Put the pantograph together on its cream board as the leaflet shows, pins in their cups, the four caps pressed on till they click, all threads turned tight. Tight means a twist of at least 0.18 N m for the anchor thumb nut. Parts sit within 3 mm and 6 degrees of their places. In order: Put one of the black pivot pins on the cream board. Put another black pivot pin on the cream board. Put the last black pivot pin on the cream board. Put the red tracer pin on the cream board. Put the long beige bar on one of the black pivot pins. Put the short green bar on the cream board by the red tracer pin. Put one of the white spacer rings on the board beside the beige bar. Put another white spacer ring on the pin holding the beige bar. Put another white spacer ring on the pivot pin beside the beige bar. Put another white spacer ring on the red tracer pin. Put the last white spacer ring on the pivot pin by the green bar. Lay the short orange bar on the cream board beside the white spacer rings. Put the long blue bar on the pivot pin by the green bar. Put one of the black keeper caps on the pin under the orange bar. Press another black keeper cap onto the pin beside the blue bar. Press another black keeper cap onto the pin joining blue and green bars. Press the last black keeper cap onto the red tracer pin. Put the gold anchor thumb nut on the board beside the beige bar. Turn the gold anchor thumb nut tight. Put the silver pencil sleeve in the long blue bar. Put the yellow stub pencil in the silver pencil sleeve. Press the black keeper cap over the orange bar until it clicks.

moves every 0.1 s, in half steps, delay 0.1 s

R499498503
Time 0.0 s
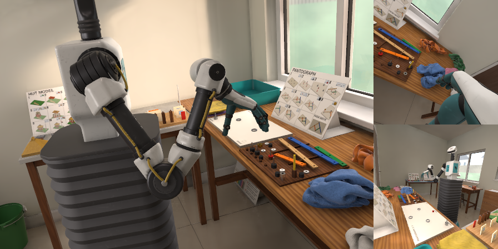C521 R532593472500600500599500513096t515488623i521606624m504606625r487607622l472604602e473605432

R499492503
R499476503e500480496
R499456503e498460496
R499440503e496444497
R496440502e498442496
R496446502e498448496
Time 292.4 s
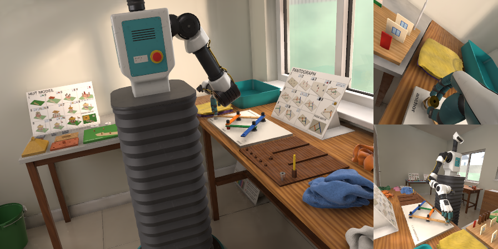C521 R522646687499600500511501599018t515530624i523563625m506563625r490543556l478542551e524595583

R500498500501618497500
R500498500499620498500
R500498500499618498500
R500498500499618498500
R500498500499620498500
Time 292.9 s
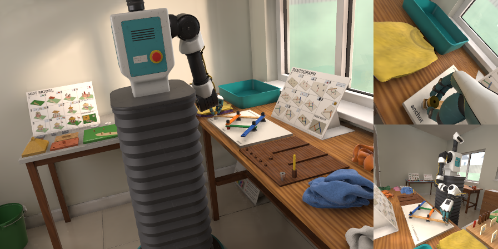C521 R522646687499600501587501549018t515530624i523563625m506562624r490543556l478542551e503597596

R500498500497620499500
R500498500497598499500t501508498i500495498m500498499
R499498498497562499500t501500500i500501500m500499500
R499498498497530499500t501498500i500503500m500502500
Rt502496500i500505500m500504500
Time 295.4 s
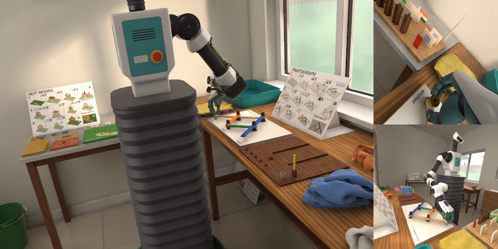C521 R522647687501600500440501580030t515524624i523569626m506569626r490541566l478539559e539586589

R498494501499400503500i500498500m500498500
R496492500499412503500t500504501i500494500m500495500
R495490498499432503500m500494500
R495492498499458503500t500505500m500494500
R496492497t500506500i500500499m500494500
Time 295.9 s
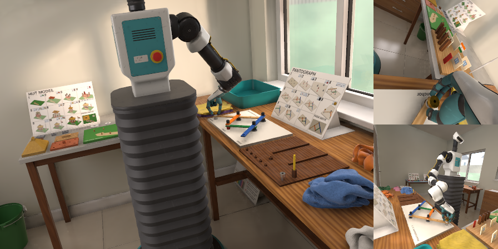C521 R522646687500600500403500524022t515527625i524565626m506564626r490541566l478539559e536581607

Rt500503499i500497499m500499499
R499494498500500500500t501509498i500495499m500497498r500500499l501500499
Rt501514496i499492499m500494497r500500497l501500497
hold
Rt501513496i499493498m500493497r500500497
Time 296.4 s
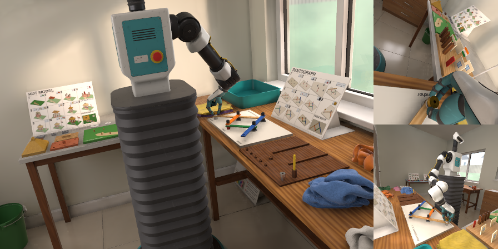C521 R522646687500600500402500519018t515529625i524563626m506562626r490541563l479539557e535581609

Rt501514496i499493498r500500497l501501497
R499496498500524500500
R499496498499564498500i499493498m500493497r500500497
R498496496502594499500t501515496i499492498r500501497l500500498
R498496496502602499500l500500498
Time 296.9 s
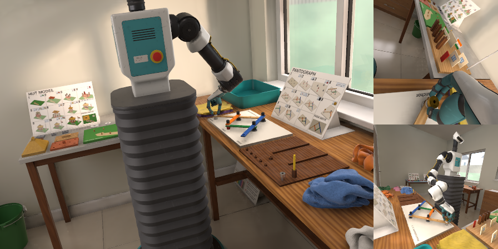C521 R522646688500600499410501543018t515529625i524562626m506562625r490541560l479540554e537581605

R498496496502598499500t502517495i498491497m500492497r500501497
R499496498500596500500t503518494m500491496l500501499
R496496497502594499500r499501498l500501499
R498496496502596499500m499490496
R496496497502600499500r499501499l500501499
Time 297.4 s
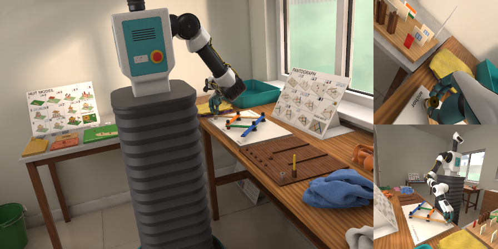C521 R522646687499600500474500597018t514530624i524562626m507563626r490542556l479541552e534589585

R497496499499604498500
R497496499499610498500
R497496499499618498500
R497496499499622498500
R497496499498624496500
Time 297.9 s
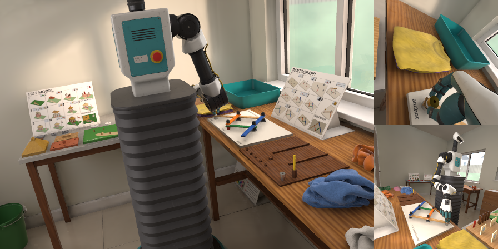C521 R522646687499600501552500585017t515530624i524563626m506563626r490543556l478542551e517597584

R497496499496622497500
R497496499497622499500
R497496499497622499500
R496496497497616499500t503513496i498492497m500493497
R496494497496584497500t501505499i499498499m500498499
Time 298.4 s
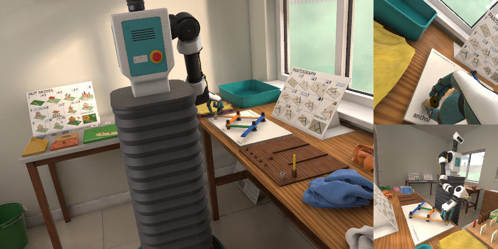C521 R522646687499600501600501494018t515530624i524562625m506562625r490543556l478542551e497593607

R496494497497548499500t500499500i500501500m500501500
Rt500497500i500504500m500503500
Rt500495500i500505500m500505500
Rt501494500i500507500m500506500r500500503l500498504
Rt500497500i500504500r500499504l500499503
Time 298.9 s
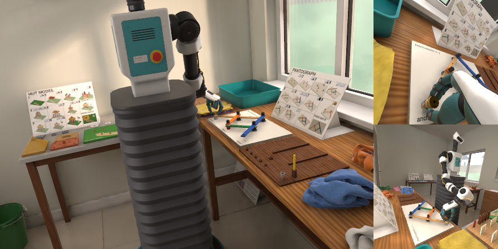C521 R522646687500600500596500474026t514525624i524567625m506567626r490543556l478542551e495590613

Rm500502500r500498507l501498506
R499498498500478500500t500501500r500499504l501499504
R499498498500438500500r500500504l500500503
R498498496500402500500r500500502l500500502
R500496496500386500500r500500502
